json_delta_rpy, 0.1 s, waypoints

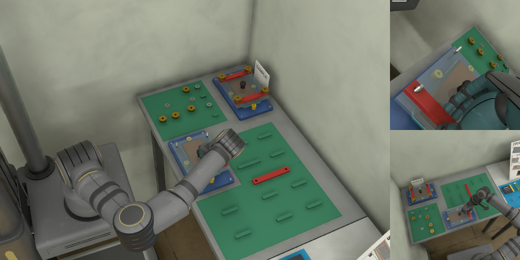R 406 -20 850, 1 -8 -100, -7 99 -8, 15, tips 13 23 106, 18 50 106, 3 50 106. Base. Camera 89 -765 1923, 23 62 -75, 94 -35 0

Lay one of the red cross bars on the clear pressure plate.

{"arm": {"position": {"x": -0.2, "y": 0.0, "z": 3.3}, "grip": 0.22, "thumb": {"thumb_x": 0.0, "thumb_y": -1.4, "thumb_z": 0.0}, "index": {"index_x": 0.0, "index_y": 1.9, "index_z": -0.1}, "middle": {"middle_x": -0.5, "middle_y": 1.2, "middle_z": -0.2}}}
